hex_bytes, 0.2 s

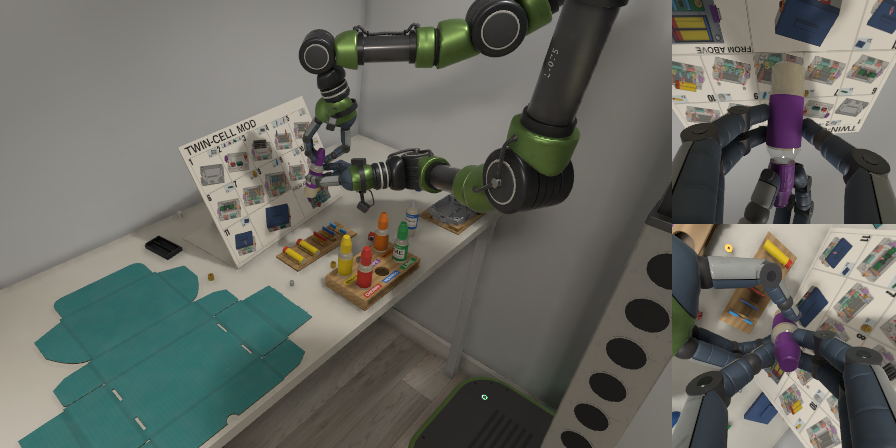R -19 498 995, -26 96 1, -96 -26 4, 12, tips 0 -14 144, 12 16 146, -12 13 145. L -28 545 992, -83 26 50, -54 -13 -83, 24, tips 0 22 145, 12 -20 146, -12 -20 146. Base. Camera 1545, 2 57 82, 100 -3 0

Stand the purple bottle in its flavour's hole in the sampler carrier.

80E7FA8027F57F2D48FFF8007A982F8008398218008418227FF8008047838087C1ED0800800800800800800800800800800800800
